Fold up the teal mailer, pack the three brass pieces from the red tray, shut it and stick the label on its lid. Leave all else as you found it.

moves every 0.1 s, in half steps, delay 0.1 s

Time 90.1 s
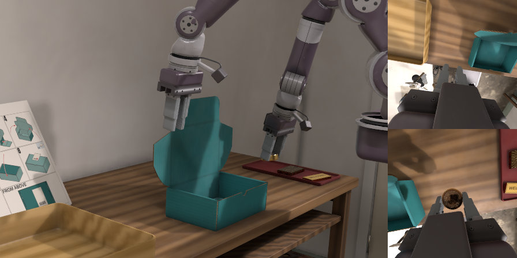C510 R559597677482597518563497578048e592476657 L489558575487599510560500580020e551460561

R415504400507490504500
R402506404507492510500
R392506407505496515500
R392506413503498516500
R399504422500500515500
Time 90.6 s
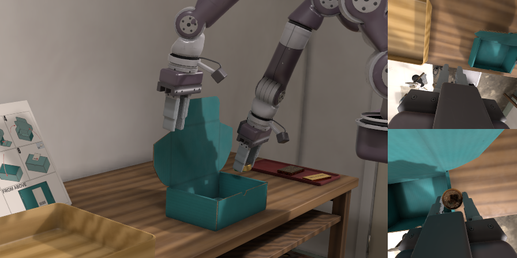C510 R535599650476594524558494581048e582483634 L489558575487599510560500580020e551460561

R414504436500504515500
R432502449500504513500
R462500470
hold
R500498500499500502500
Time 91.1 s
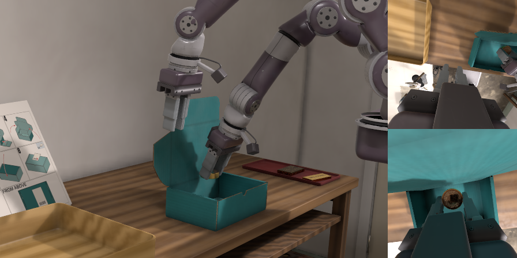C510 R514600634468591525560499580048e578494624 L489558575487599510560500580020e552460561

hold
hold
R502498499
hold
R502524499
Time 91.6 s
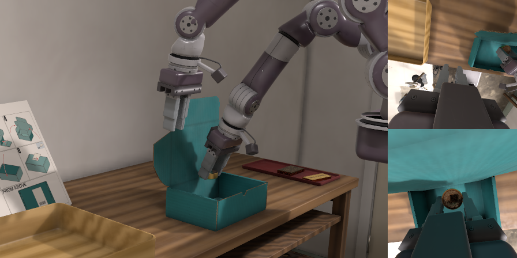C510 R514600634468591525560500580048e578494624 L489558575488599510560500580020e552460561

R502572499
R500592500
R500578500
R502554499
R504534499
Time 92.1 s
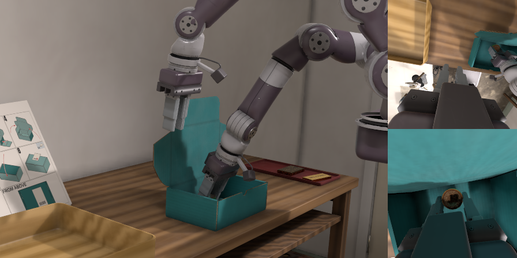C510 R514617634468591525561500580048e574509624 L489558575488599510560500580020e552460561

R504518499
R502506499
R504504501500500500510
hold
hold
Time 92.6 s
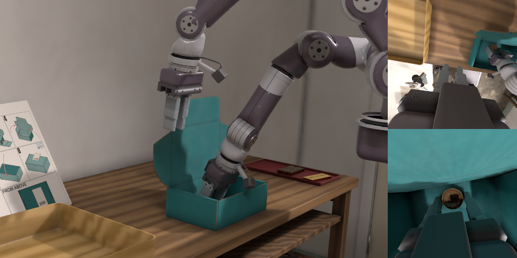C510 R514622634467591525560500580057e574513623 L489558575487599510560500580020e551460561

hold
R504494501
R504476501
R506444498497500497500
R513414496493500492500
R524410495490500486503
